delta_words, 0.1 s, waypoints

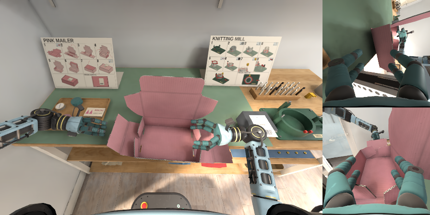R 143 468 239, -99 9 7, 8 12 99, 86, tips 18 -53 133, 19 49 134, -19 45 134, -19 -49 134. L -265 499 279, 91 41 4, 41 -88 -25, 59, tips 18 38 131, 19 -37 131, -19 -38 131, -19 37 131. Base. Head 0 51. Camera 1372, 0 78 63, 100 0 0

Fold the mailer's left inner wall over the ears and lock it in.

R down 4 away 1 tipaway 0 close 3t500503500i500496500m500499499r500504500 L down 1 tipaway 0 open 1t500500500i500500500m500499500r500499500 B500500500
